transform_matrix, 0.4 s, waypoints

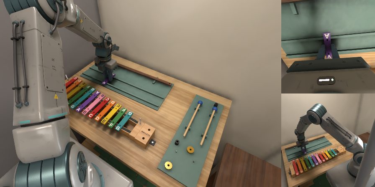R 535 286 849, -1 -1 -100, 3 -100 1, 20. Camera 67 -213 1436, 58 36 -73, 53 -85 1
matrix: 0.999 0.033 -0.011 0.535 0.032 -0.999 -0.012 0.286 -0.011 0.011 -1.000 0.849; gripper: 0.020

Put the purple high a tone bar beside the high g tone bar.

matrix: 0.999 0.032 -0.009 0.529 0.032 -0.999 -0.010 0.277 -0.010 0.010 -1.000 0.891; gripper: 0.014
